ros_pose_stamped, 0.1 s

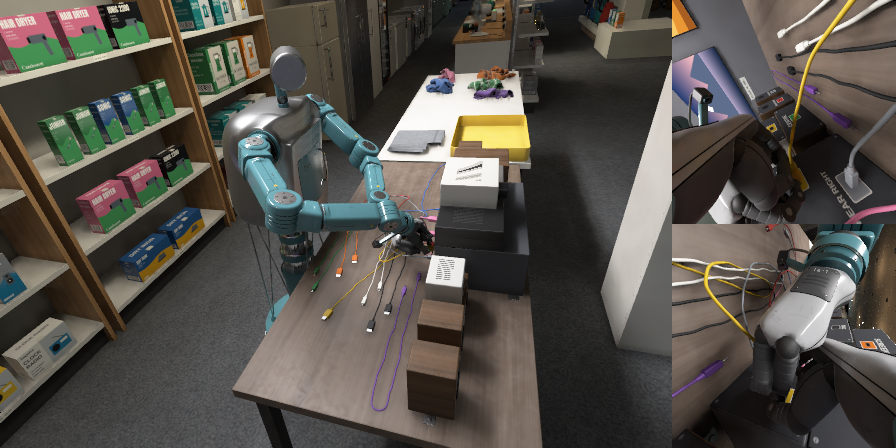R 608 -234 105, 62 -1 -78, -5 100 -6, 6, tips 20 33 107, 18 62 108, 7 45 62. L 587 -241 109, 93 -6 -35, 7 100 0, 0, tips 16 -41 104, 20 -48 107, 7 -45 62. Base. Camera 739 -1224 830, -34 78 -52, 94 33 -12
right_pose: {position: {x: 0.6075, y: -0.2337, z: 0.1053}, orientation: {x: -0.035, y: 0.943, z: -0.018, w: 0.329}}
right_gripper: {position: 0.0059}
right_thumb: {thumb_x: 0.0200, thumb_y: 0.0326, thumb_z: 0.1072}
right_index: {index_x: 0.0178, index_y: 0.0616, index_z: 0.1083}
right_middle: {middle_x: 0.0066, middle_y: 0.0454, middle_z: 0.0624}
left_pose: {position: {x: 0.5869, y: -0.2412, z: 0.1088}, orientation: {x: 0.027, y: 0.821, z: -0.020, w: 0.570}}
left_gripper: {position: 0.0000}
left_thumb: {thumb_x: 0.0158, thumb_y: -0.0412, thumb_z: 0.1045}
left_index: {index_x: 0.0198, index_y: -0.0480, index_z: 0.1070}
left_middle: {middle_x: 0.0065, middle_y: -0.0447, middle_z: 0.0623}
base: {forward: 0.0000, left: 0.0000, turn_left: 0.000}

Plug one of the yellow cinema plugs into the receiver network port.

right_pose: {position: {x: 0.6088, y: -0.2355, z: 0.1059}, orientation: {x: -0.035, y: 0.943, z: -0.018, w: 0.330}}
right_gripper: {position: 0.0000}
right_thumb: {thumb_x: 0.0216, thumb_y: 0.0602, thumb_z: 0.0881}
right_index: {index_x: 0.0246, index_y: 0.0344, index_z: 0.0871}
right_middle: {middle_x: 0.0066, middle_y: 0.0455, middle_z: 0.0623}
left_pose: {position: {x: 0.5875, y: -0.2400, z: 0.1078}, orientation: {x: 0.027, y: 0.821, z: -0.018, w: 0.570}}
left_gripper: {position: 0.0002}
left_thumb: {thumb_x: 0.0183, thumb_y: -0.0452, thumb_z: 0.1010}
left_index: {index_x: 0.0203, index_y: -0.0470, index_z: 0.1010}
left_middle: {middle_x: 0.0065, middle_y: -0.0442, middle_z: 0.0653}
base: {forward: 0.0002, left: 0.0000, turn_left: 0.000}
